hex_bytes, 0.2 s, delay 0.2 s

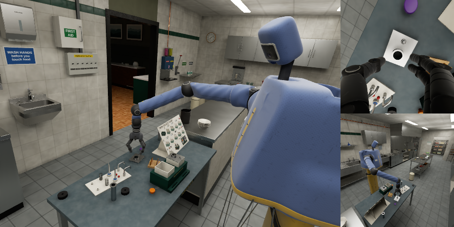R -217 832 1349, 1 100 -1, 100 -1 1, 60, tips 0 -42 176, 15 41 178, -15 40 178. Base. Camera 921, 3 34 94, 100 -8 0

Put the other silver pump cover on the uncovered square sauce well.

7FB8008017F97FF80B998800800800800800800800800800800800800
